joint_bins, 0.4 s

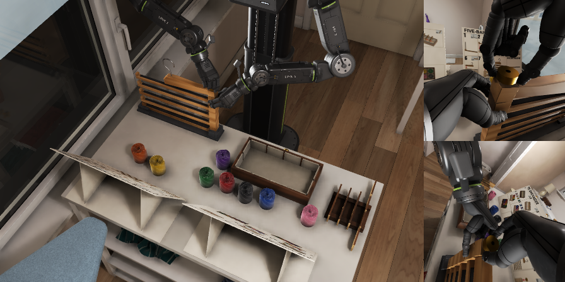R joints 90 38 -115 121 50 -36 43, 415 -20 275, 0 1 -100, 50 87 1, 15, tips 13 21 105, 12 59 105, 5 38 58, -8 35 53, -18 33 48. L joints 15 35 -56 115 12 -36 87, 418 -17 209, 0 -77 -64, -100 0 0, 23, tips 13 -19 104, 19 -55 106, 6 -55 105, -9 -36 47, -18 -35 43. Torso joints 939. Base. Camera 1435 551 1463, -53 -30 -79, -46 89 -4

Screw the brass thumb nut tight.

128 128 128 128 128 128 128 36 115 132 128 140 124 128 128 128 128 128 128 128 128 128 128 128 128 128 128 128 128 128 26 128 128 128 128 128 128 128 128 128 128 128 128 128 128 128 128 128 128 128
